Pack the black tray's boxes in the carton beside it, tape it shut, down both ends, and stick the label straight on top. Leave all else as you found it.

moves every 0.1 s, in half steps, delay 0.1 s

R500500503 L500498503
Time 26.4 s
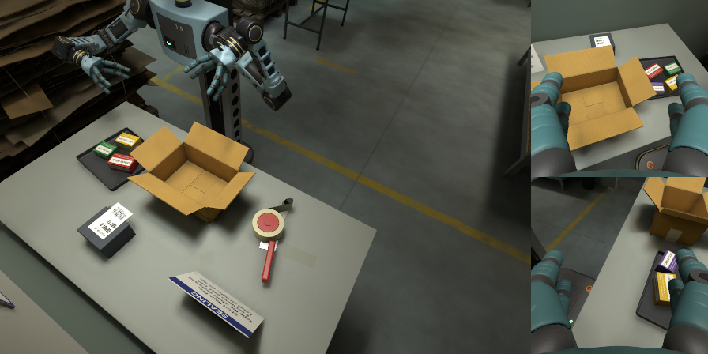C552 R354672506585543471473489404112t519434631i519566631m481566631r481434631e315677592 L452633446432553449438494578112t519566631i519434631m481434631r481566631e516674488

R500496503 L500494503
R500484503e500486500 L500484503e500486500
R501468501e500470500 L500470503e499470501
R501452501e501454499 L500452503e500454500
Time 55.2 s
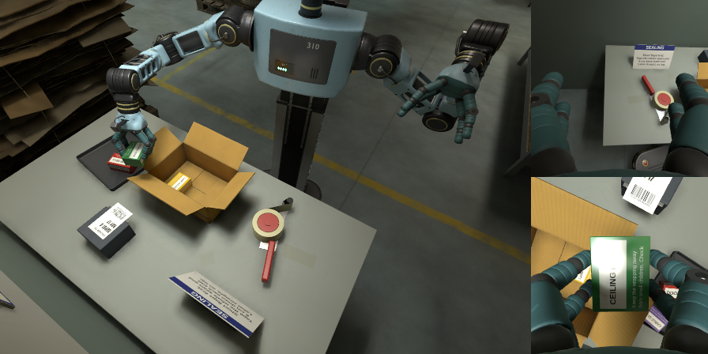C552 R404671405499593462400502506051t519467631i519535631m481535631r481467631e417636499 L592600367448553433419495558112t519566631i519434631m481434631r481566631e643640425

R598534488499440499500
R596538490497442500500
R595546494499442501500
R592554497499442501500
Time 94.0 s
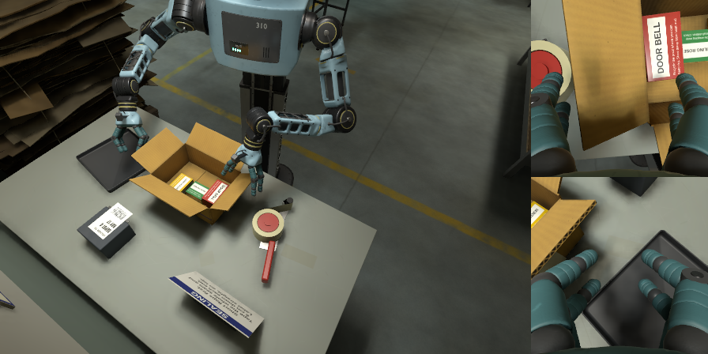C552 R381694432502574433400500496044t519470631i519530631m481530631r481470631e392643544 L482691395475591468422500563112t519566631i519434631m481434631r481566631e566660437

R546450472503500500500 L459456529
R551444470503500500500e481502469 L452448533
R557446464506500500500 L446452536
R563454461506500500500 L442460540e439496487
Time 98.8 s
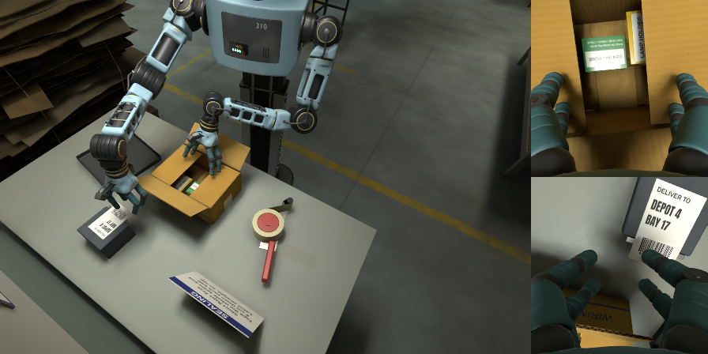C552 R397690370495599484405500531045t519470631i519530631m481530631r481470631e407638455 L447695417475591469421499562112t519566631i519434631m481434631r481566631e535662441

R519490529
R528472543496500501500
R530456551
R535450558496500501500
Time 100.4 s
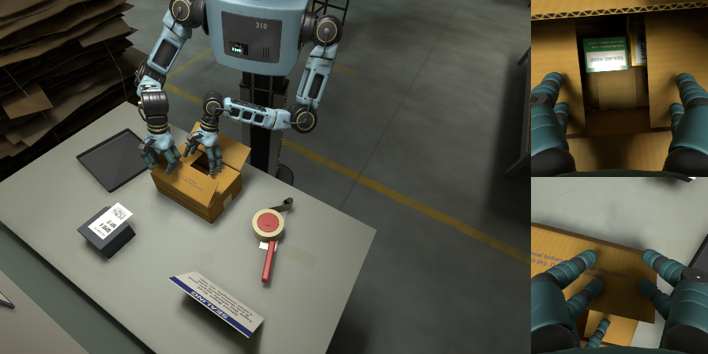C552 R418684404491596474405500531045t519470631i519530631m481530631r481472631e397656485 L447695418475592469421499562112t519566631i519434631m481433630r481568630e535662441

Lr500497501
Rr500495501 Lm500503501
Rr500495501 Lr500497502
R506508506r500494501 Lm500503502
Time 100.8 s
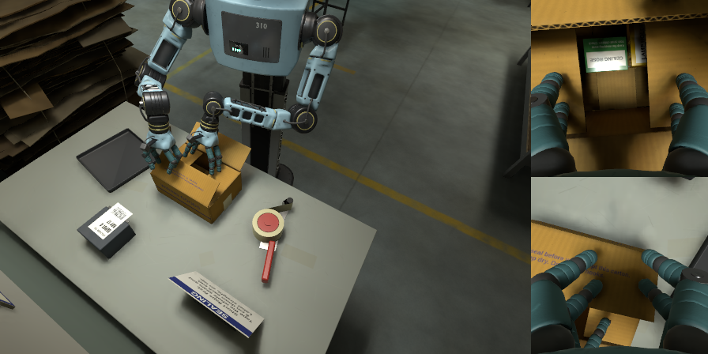C552 R418684404492596474405500531045t519470631i519530631m481530631r481472630e397657486 L447695418475592469421499562112t519566631i519434631m481433630r481568630e535662441

R508516511500502500500e496502510 Lr500496502
R512528519499504501500 Lm500504502
R515538521r500493501
R517544520497502503500 L503492500r500496501
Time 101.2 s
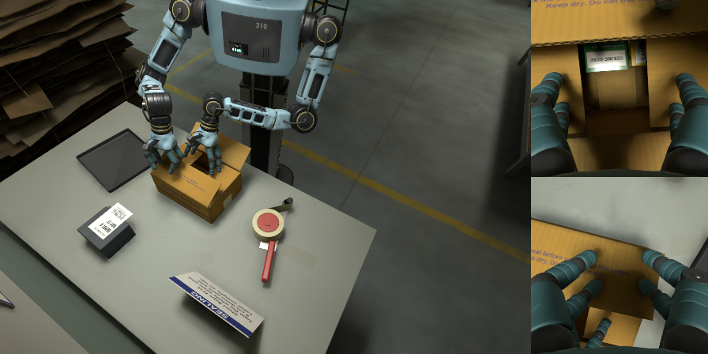C552 R419688406491596474405500533045t519470631i519530631m481530631r481471631e397657488 L447695418475592469421499562112t519566631i519434631m481433631r481567631e535662441

R513546516 L504474499499502501500
R508538509r500494501 L513450504500514500500r500495501
R504524504499500501500 L525430512503534500500r500498501
L537418520506554500500m500499499r500501499e537482464
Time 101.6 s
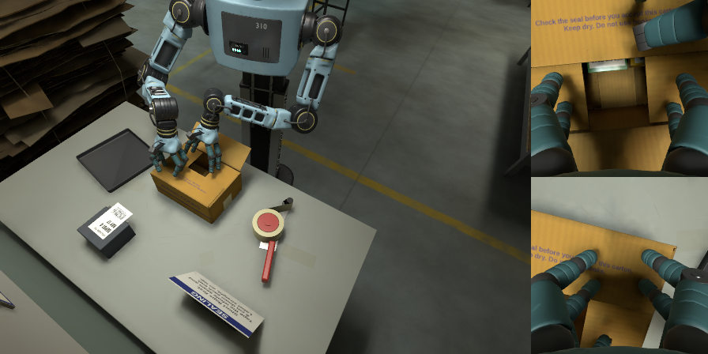C552 R420693408490596472406500533045t519470631i519530631m481530631r481469631e397659491 L448688418472592471426499567112t519566631i519434631m481436632r481563632e536661439

L548414526508570500500m500498499r500503499
L553414529510578504500
L556418532511582509500
Rr500496502 L560424533513582513500
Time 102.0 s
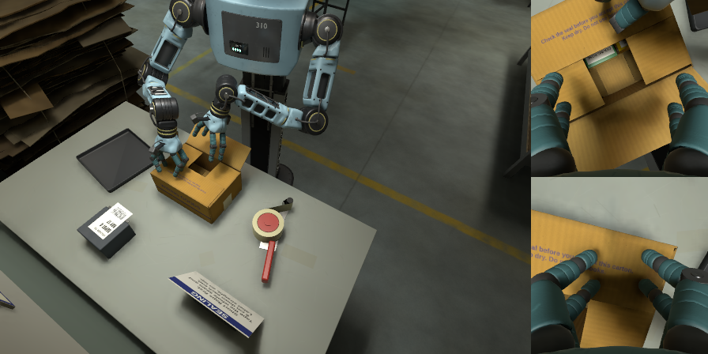C552 R421693408490596472406500533045t519470631i519530631m481530631r481469631e397659492 L456675423462592489459494591112t519566631i519434631m481435631r481566631e545658433

L565432538511580517500
L567450538508576523500
Rm500499501 L567474538507568527500
L560508530504562530500
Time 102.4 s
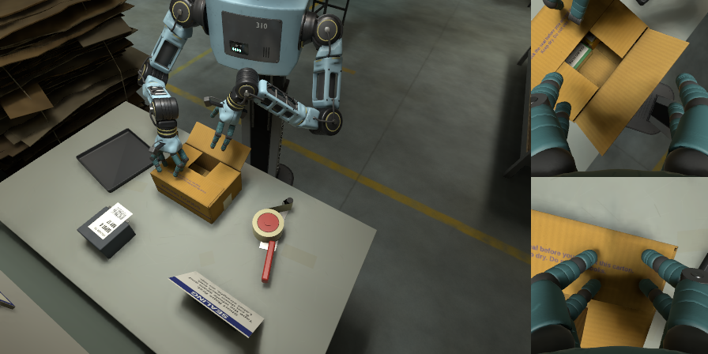C552 R421693408491596472406500533045t519470631i519530631m481531631r481470631e397659492 L466666430452587512502487599112t519566631i519434631m481435631r481566631e557658432

L548544520501562533500
L531574506498562535500
L513596490495564538500
Rm500498500r500495501 L499598482494554537500
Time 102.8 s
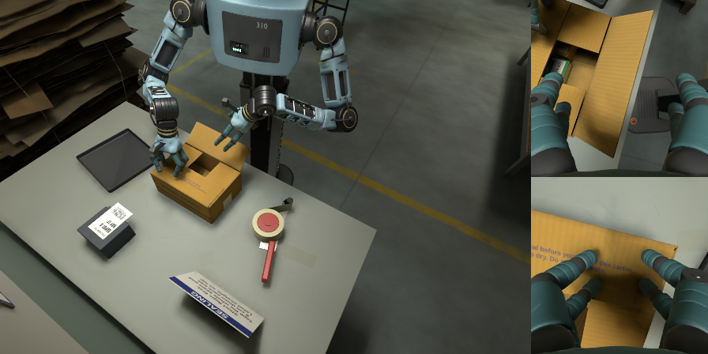C552 R421693408490596472406500533045t519470631i519530631m481531631r481470632e397659492 L472675432444577531539492592112t519566631i519434631m481435631r481566631e570660439

L493588479494538528500
L488562476496522516500
L482528470496510507500
L475494463497506503500
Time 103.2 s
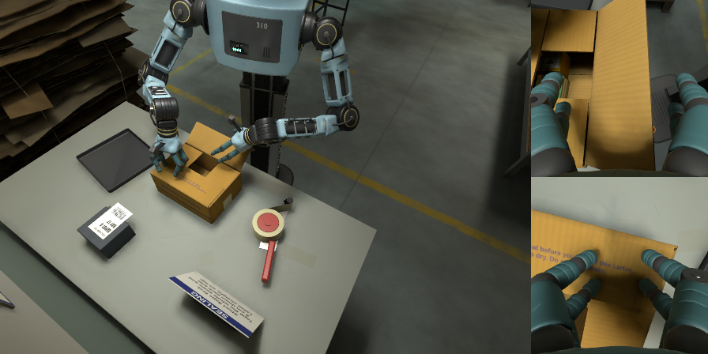C552 R421693408490596472406500533045t519470631i519530631m481531631r481470631e397659491 L470687428441570539555499584112t519566631i519434631m481435631r481566631e569661441

Rr500495500 L469466457494504503500
L465452453494504503500
Rm500498500 L462450447494504503500
R501510501 L458456440494506503500r500495502
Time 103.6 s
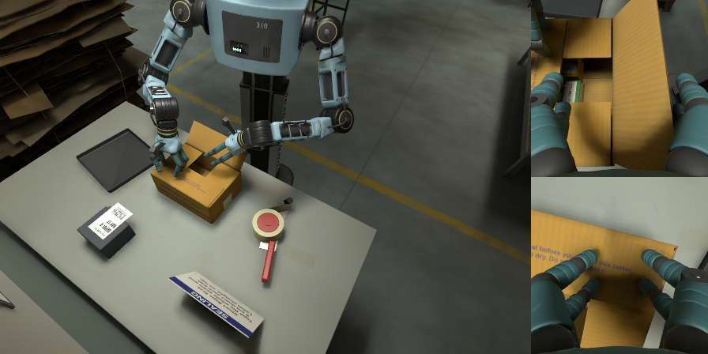C552 R421693408490596472406499533045t519470631i519530631m481530631r481469631e397659491 L464680421441570539557502582112t519566631i519434631m481435631r481571629e562659435

Rm500498500r500496501 L454466436493506504500r500494503
L451478433493506504500r500492503
Rr500497501 L451490433493506504500r500492504
L451506433494508506500r500492504
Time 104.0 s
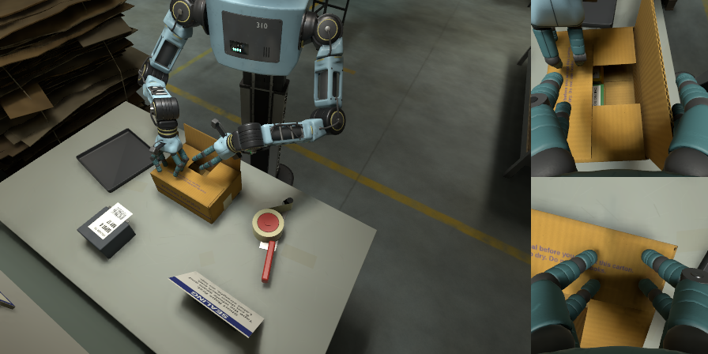C552 R421693408490596472406499533045t519470631i519530631m481530631r481469631e397659491 L457676410441571539560505580112t519566631i519434631m481435631r481568630e552654428

Rm500497500 L453520437491508506500r500493503
L455536443490508507500r500494502
L461548451490508507500
Rr500497501 L468558461490508507500
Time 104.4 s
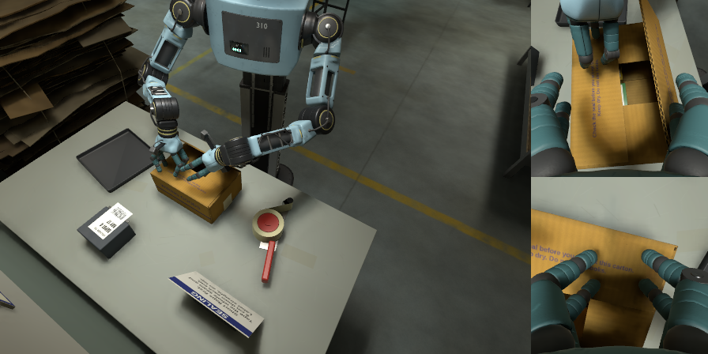C552 R421693408490596472406500533045t519470631i519530631m481530631r481469631e397659492 L449680400441570540564510576112t519566631i519434631m481435631r481568631e542650425

L476562473491506506500
Rr500498501 L486552486493504504500r500492503
L493534493494502503500
Lr500491503
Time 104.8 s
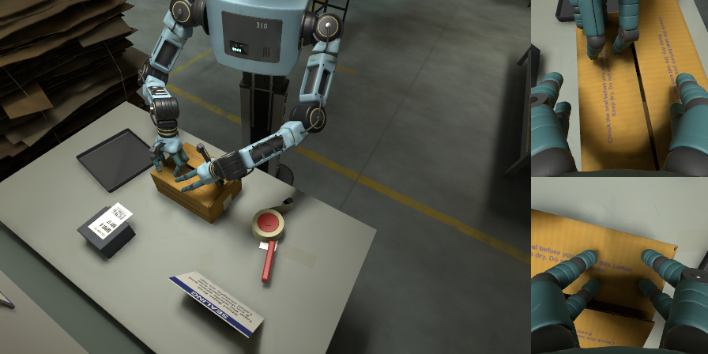C552 R421693408490596472406500533045t519470631i519530631m481530631r481469631e397659492 L446689397441570540566513574112t519566631i519434631m481435631r481569630e536648425

Lr500490503
hold
Lr500490503
hold
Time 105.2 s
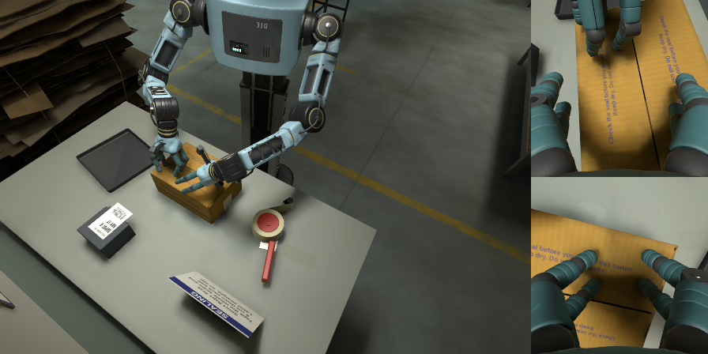C552 R421693408490596472406500533045t519470631i519530631m481530631r481469631e397659492 L446689396441571540566513574112t519566631i519434631m481435631r481565631e536648425

R501508501r500499501 L501500501497500503500
R501494501 L501486501
R501476501 L501468501r500493503
R500446500 L501440501
R500420500m500501500 L501418501r500496502
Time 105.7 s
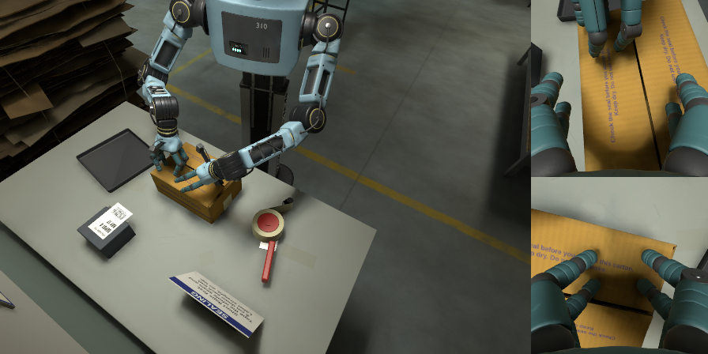C552 R421690408490596472406500533045t519470631i519530631m481528631r481469632e397659491 L446685396441571539566514574112t519566631i519434631m481435631r481562632e537648424

R501404501 L501402501
R501402501m500502500e491476459 L503400503r500499501
R501414501r500500499e484470460 L503414503r500501500
R500432500r500501499e476466467 L503434503r500504498
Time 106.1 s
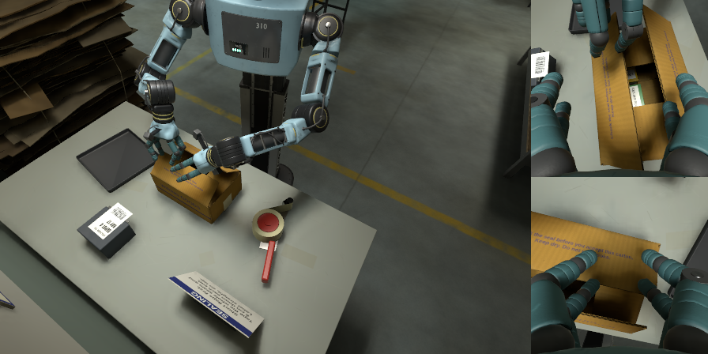C552 R421674408490595472406500533045t519470631i519530631m481529631r481469632e396655485 L446670396441570539566515574112t519566631i519434631m481435631r481561634e538645422

R500458500e482474479 L503458503r500505498
hold
Lr500503499
hold
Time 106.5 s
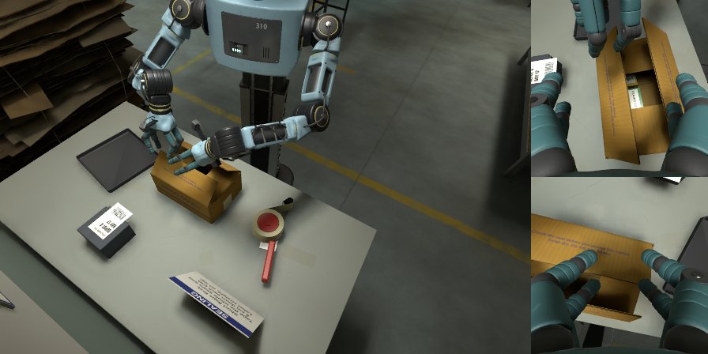C552 R421669408490596472406499533045t519470631i519530631m481530631r481470631e393652483 L446665396441570539566515574112t519566631i519434631m481435631r481565632e538643420

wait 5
L503500503
hold
hold
L501500501
hold
hold
B502505499
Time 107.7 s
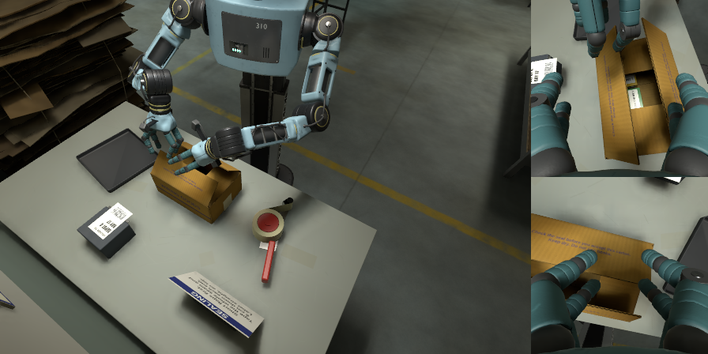C552 R421669408490596472406500533045t519470631i519530631m481530631r481470631e393652483 L446665396441570539566515574112t519566631i519434631m481435631r481566631e538644421

B506515497
B510526495
B514536493
B517545492
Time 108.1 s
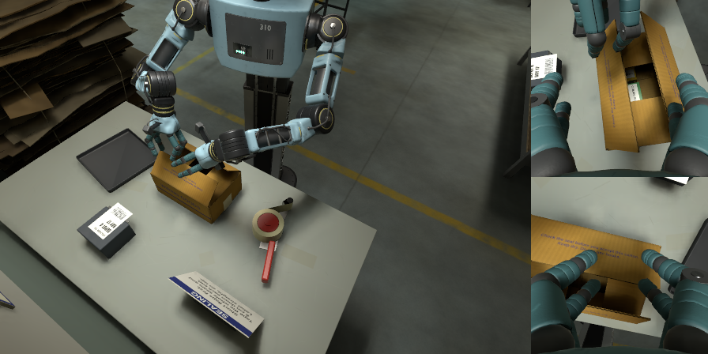C552 R427669403490596472406500534045t519470631i519530631m481530631r481470631e402652477 L453665391441570540567515573112t519566631i519434631m481435631r481566631e545644414

B520552490
B523557489
B524561488
B525562488
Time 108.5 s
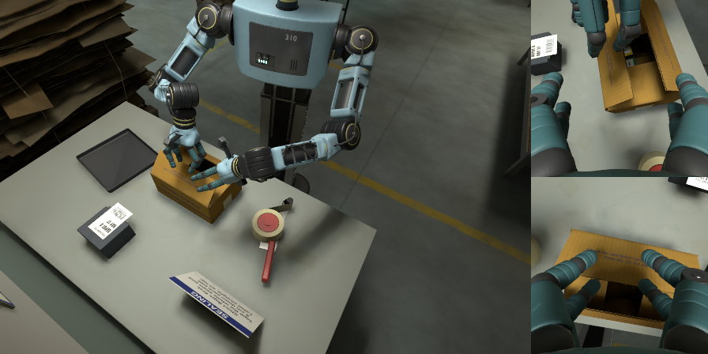C552 R445669389489596473407500537045t519470631i519530631m481530631r481470631e421652465 L470665377442570542569515571112t519566631i519434631m481435631r481566631e563643397

B525562488
R503498503 B524560489
B522556489
B520550490
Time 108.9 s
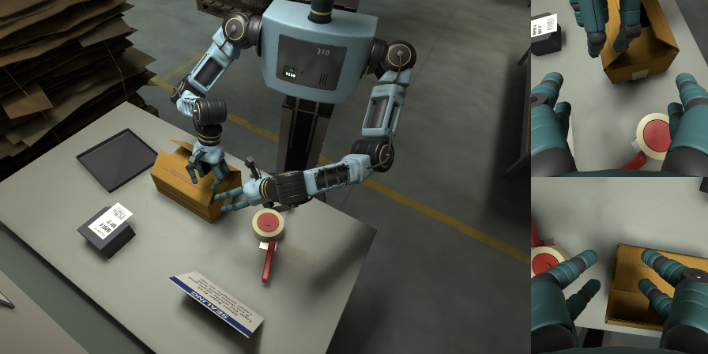C552 R463669374487596473409499540045t519470631i519530631m481530631r481470631e441652451 L487665360444570544572515568112t519566631i519434631m481435631r481566631e581643378

B517543492
B513534494
B509524496
B505513497
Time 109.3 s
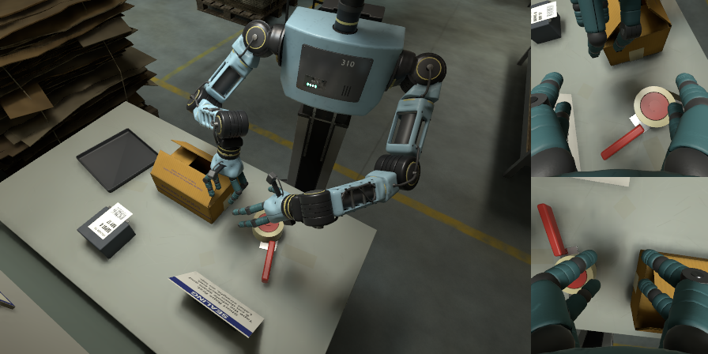C552 R474669365487596474409499542045t519470631i519530631m481530631r481470631e453652442 L498665351444570545573515567112t519566631i519434631m481435631r481566631e591644366

hold
hold
hold
hold
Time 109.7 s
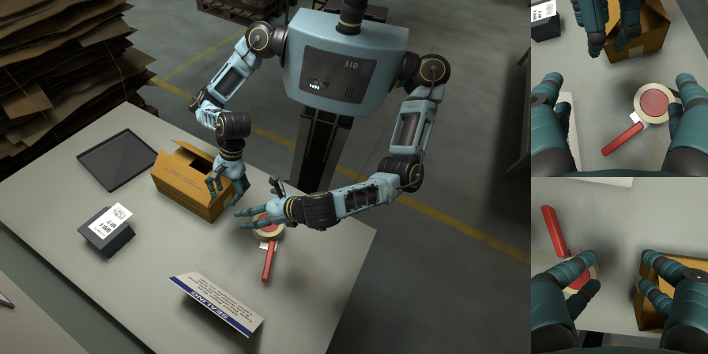C552 R473669365487596473409500542045t519470631i519530631m481530631r481470631e454652442 L497665351445570545573515566112t519566631i519434631m481435631r481566631e592644366

hold
hold
hold
hold
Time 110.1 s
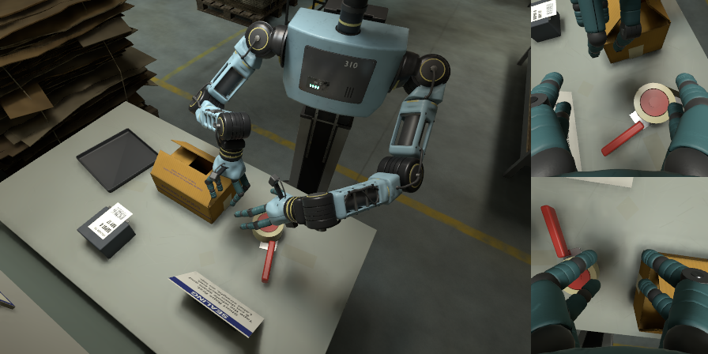C552 R474669365487596474409499542045t519470631i519530631m481530631r481470631e454652442 L498665351445570545573515567112t519566631i519434631m481435631r481566631e592643366

R516510499494494500500t500498500i500502500m500502500r500498500 L520490495
R534524495486488500500 L543482484500498500500
R562544487472478500500m500502500 L577470467501492501500
R584558480462470498500 L605462459504482501500
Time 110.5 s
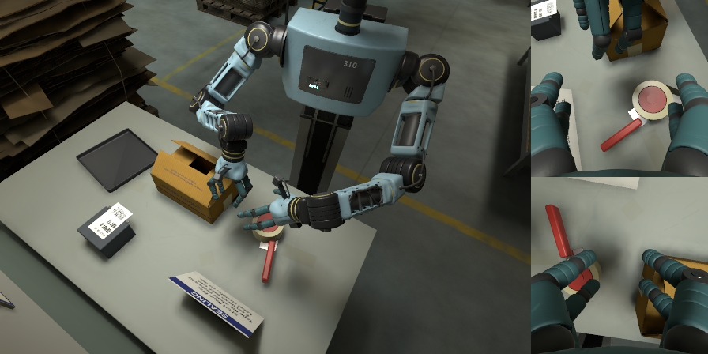C552 R478673363489594467407502537048t519468631i519532631m481531631r481468631e455654445 L503663348444570544572515568112t519566631i519434631m481435631r481566631e596644365

R604568469462468501500 L629456452507470502500
R615572458467470504500 L643454449508460503500
R619574445483482511500 L653456448510452502500
R615576435497494514500e581530429 L658460450510446502500
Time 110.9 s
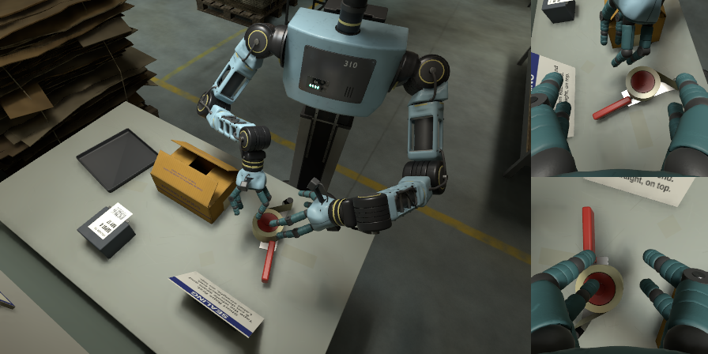C552 R495684356494586449402505521048t519468631i519532631m481532631r481468631e462660447 L525655339435568534557513581112t519566631i519434631m481435631r481566631e615647365

R596580432e580520422 L659462454510442502500
R570582437504502507500e567512437 L660466458510440502500
R539574454e547508462 L660468461510438502500
R516562470e529504481 L659470465510438502500
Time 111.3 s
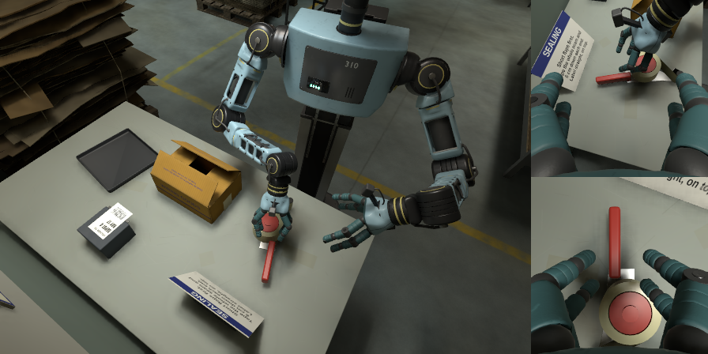C552 R508698346489587452402499522048t519468631i519532631m481532631r481468631e473663436 L551650331426565514526509596112t519566631i519434631m481435631r481566631e638648374

R504540484 L659472468508436500500
L660474469508436500500
L660476469507436502500e581486589
R499502501 L660480472507438502500e557500587
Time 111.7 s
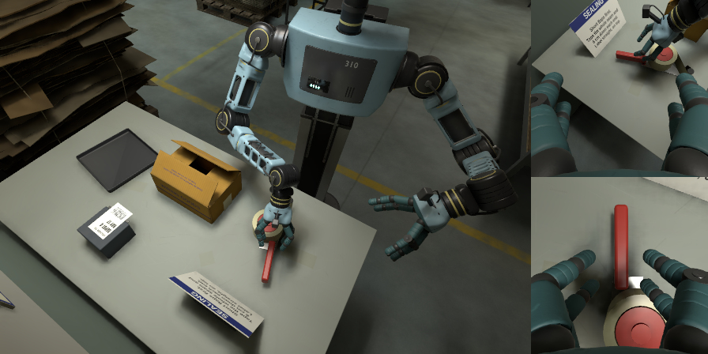C552 R509703343489587451402500522048t519468631i519532631m481532631r481468631e475663435 L578645325424564489489504599112t519566631i519434631m481435631r481566631e657644388

L660484475506440500500
L662488477506442500500
L657490481503446500500
L649494483503452500500
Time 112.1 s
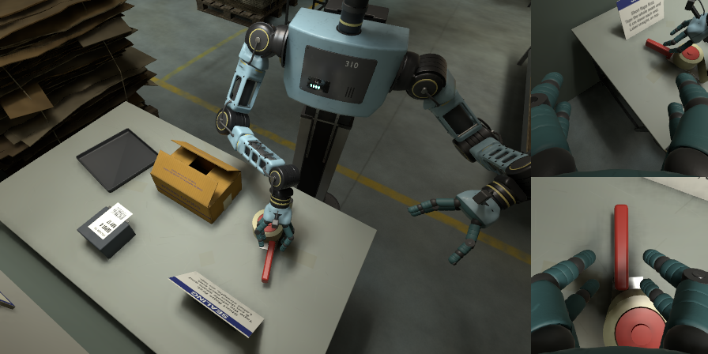C552 R509703343489587451402500522048t519468631i519532631m481532631r481468631e475663435 L604643320430564467458501591112t519566631i519434631m481435631r481566631e661647401

L623498489503466500500
L595502494501480499500
L558502496501490499500
hold
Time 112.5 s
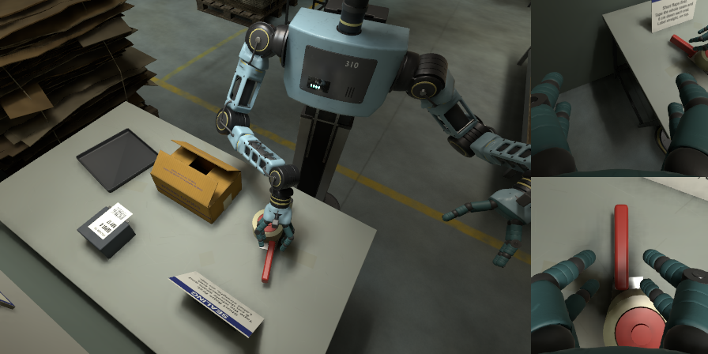C552 R509703343489587451402500522048t519468631i519532631m481532631r481468631e475663435 L621643318436564458445500584112t519566631i519434631m481435631r481566631e662648405

hold
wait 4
R497498503
L496498504
hold
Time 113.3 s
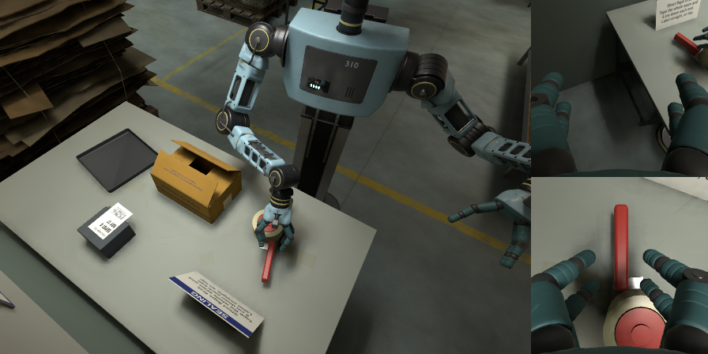C552 R509703343489587451402500522048t519468631i519532631m481532631r481468631e475663435 L623643317436564457444500583112t519566631i519434631m481435631r481566631e662648405

hold
hold
hold
R494518497t500505500i500494500m500495500r500505500
R492536489
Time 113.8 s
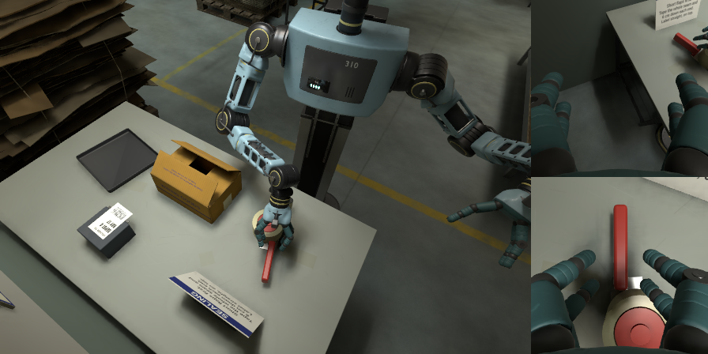C552 R508703343489587451402500522048t519468631i519532631m481532631r481468631e475663436 L622643317436564457444500583112t519566631i519434631m481435631r481566631e662648405

R490558479t500505500m500495500r500505500
R489566472i500495499m500495499r500505499
R490564470t500507498i500489497m500489497r500511497
R490554473t500501500i500500499m500499500r500501500
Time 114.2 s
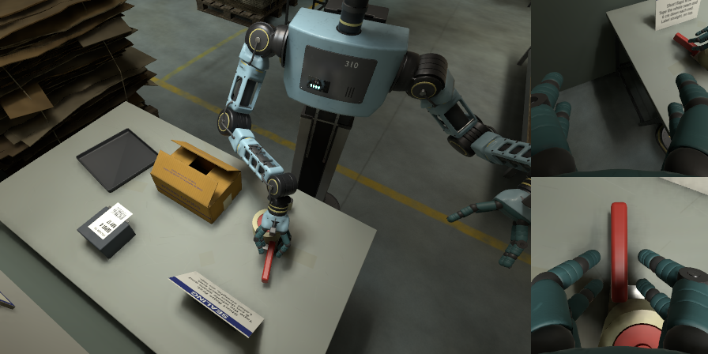C552 R507712339489587452402499522035t519474631i519525631m481525631r481474631e478664434 L622643317436564457444500583112t519566631i519434631m481435631r481566631e662648405

R495536483m500502501
Ri500505501
hold
hold
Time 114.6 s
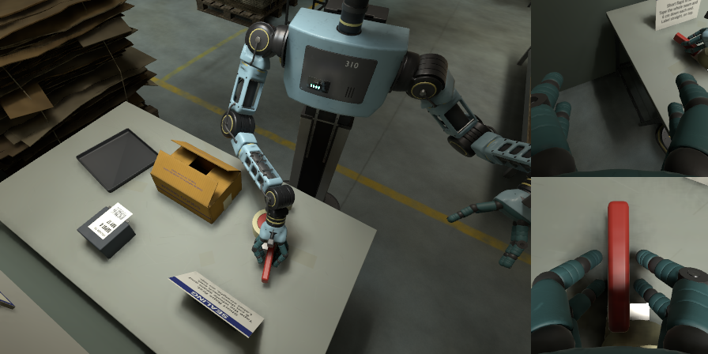C552 R506718336489587451402500522035t519475631i519525631m481525631r481475631e480664432 L622643317436564457444500583112t519566631i519434631m481435631r481566631e662648405

hold
Rt500505500i500496500m500495500r500504500
hold
Rt500505500i500496500m500495500r500505500
Rt500505500i500496500m500495500r500504500
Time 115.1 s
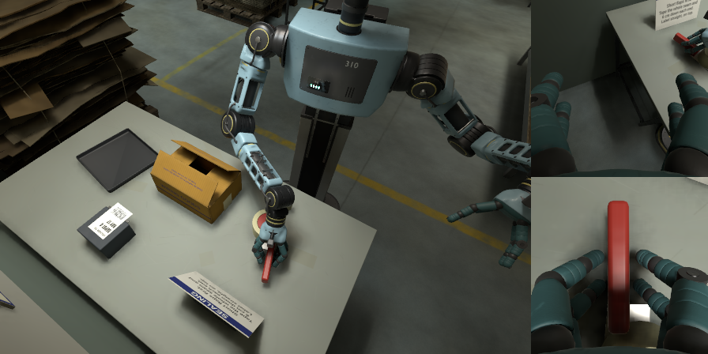C552 R506718336489587451402500522028t519479631i519523631m481522631r481478631e480664432 L622643317436564457444500583112t519566631i519434631m481435631r481566631e662648405

Rt500505500i500496500m500495500r500504500
Rt500505500i500496500m500495500r500504500
Rt500499500i500496500m500495500r500504500
Ri500496500m500500499r500504500
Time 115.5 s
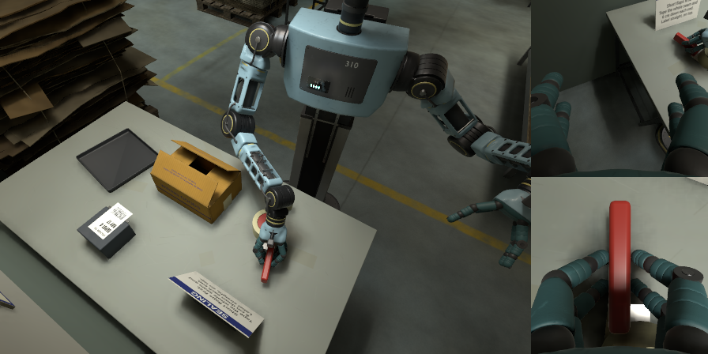C552 R506718336489587451402500522020t519483631i519519631m481518632r481482631e480664432 L622643317436564457444500583112t519566631i519434631m481435631r481566631e662648405

Rt500507497i500492497m500490496r500508497
Rt500520492i500476489m500474487r500525488
Rt500528486i500463477m500461476r500538476
Rt500529484i500460473m500459471r500541472
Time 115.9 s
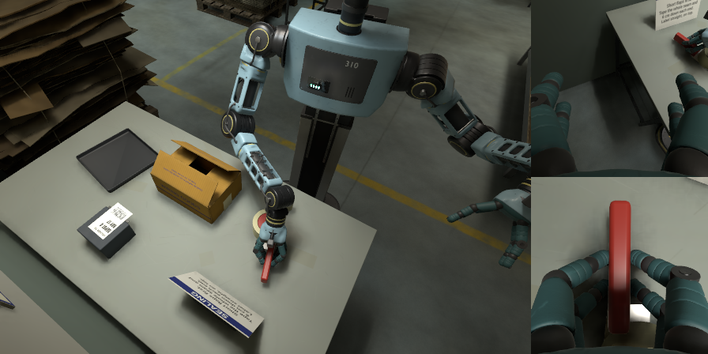C552 R506718336489587451402500522016t519485630i519517630m481516631r481484630e480664432 L622643317436564458444500583112t519566631i519434631m481435631r481566631e662648405

Rr500540473
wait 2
R499478501e490494496
R499454501e484490496
R499420501e480486491
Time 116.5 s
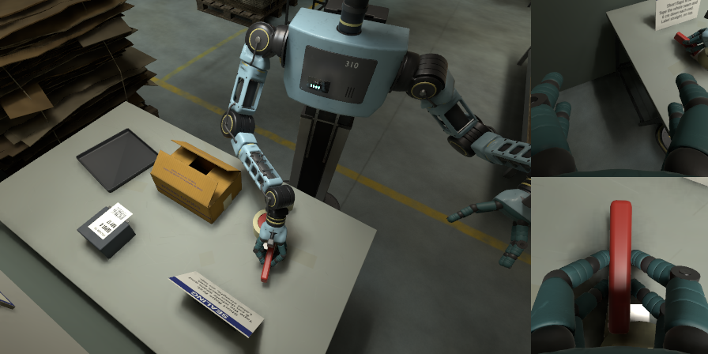C552 R506716336489586451402500522015t519486630i519517630m481516631r481484630e478663432 L622643317436564458444500583112t519566631i519434631m481435631r481566631e662648405

R500392503e480484486
R500368503e482480479
R499358504e483476472
R500354503e489472463
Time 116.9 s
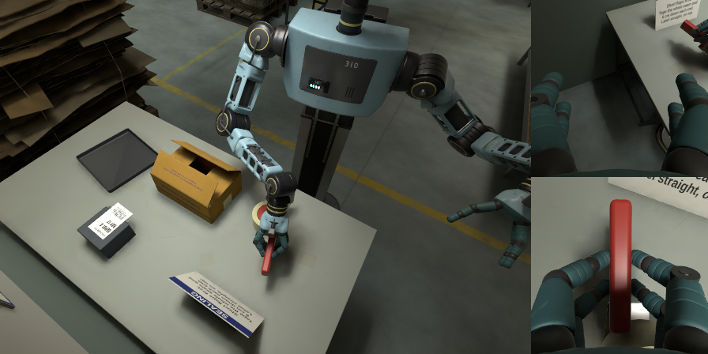C552 R506697336489586450402500522015t519486630i519517630m481516631r481484630e475661430 L622643317436564458444500583112t519566631i519434631m481435631r481566631e662648406

R500358503e492468457
R499360501e496466453
R500366503e499464450
R500386503t500526486m500459471
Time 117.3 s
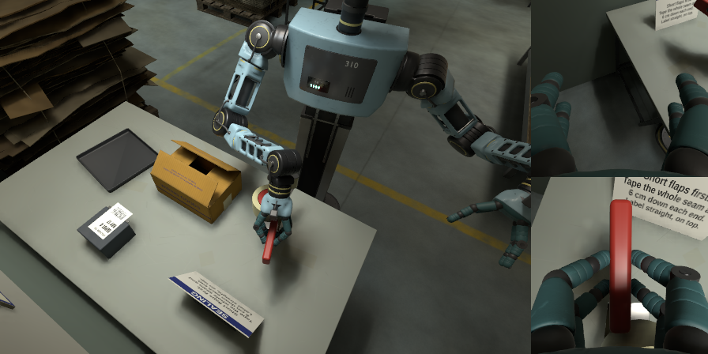C552 R506675336489586450402500522015t519486630i519517630m481516631r481484630e474656424 L622643317436564458444500583112t519566631i519434631m481435631r481566631e662648406

R500410503
R500442503
hold
hold
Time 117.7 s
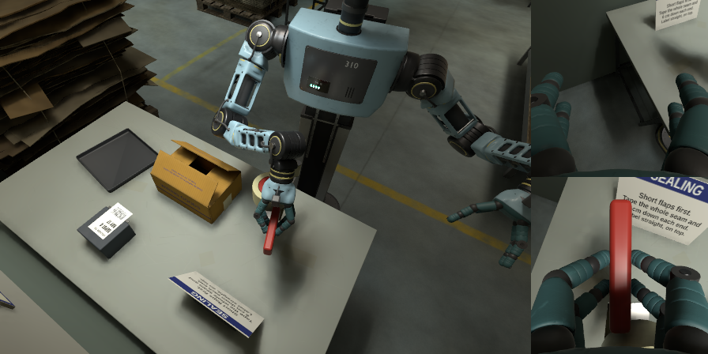C552 R506663336489586450402500522015t519486630i519517630m481516631r481484630e474652420 L622643317436564457444500583112t519566631i519434631m481435631r481566631e662648405

R497496503
hold
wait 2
R500496503504500499500 B500500499
B500500492
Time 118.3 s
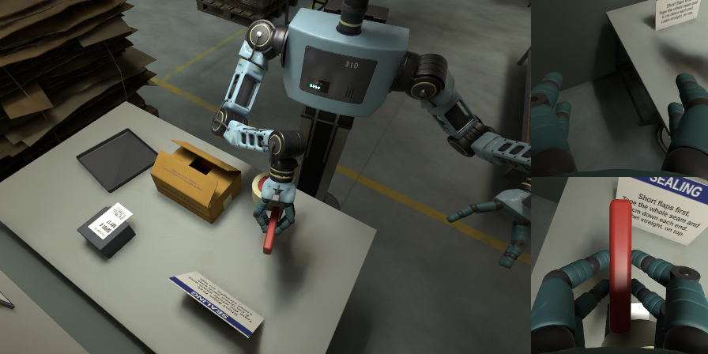C552 R506663336489586450402500522015t519486630i519517630m481516631r481484630e474652420 L622643317436564458444500583112t519566631i519434631m481435631r481566631e662648405

B500500477
B500500461
R496498504 B501500447
B501500437
